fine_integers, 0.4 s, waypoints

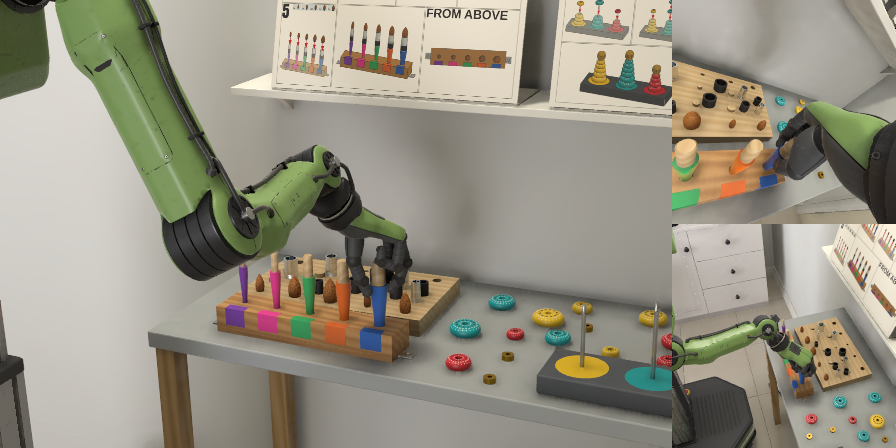R 432 -366 104, 4 -3 -100, 82 -57 5, 18, tips 15 30 124, 23 62 125, 6 63 125, -10 43 55. Base. Camera -969 -985 707, 85 42 -31, 43 -90 -3
43205,-36620,10423,27493,14306,282,1808,1465,2967,12386,2320,6203,12549,556,6346,12509,-1016,4334,5525,0,0,0

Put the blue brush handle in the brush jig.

43166,-36557,9845,27408,14469,363,357,1527,4474,11909,2196,5398,12310,593,5610,12214,-1013,4290,5565,1,-1,2
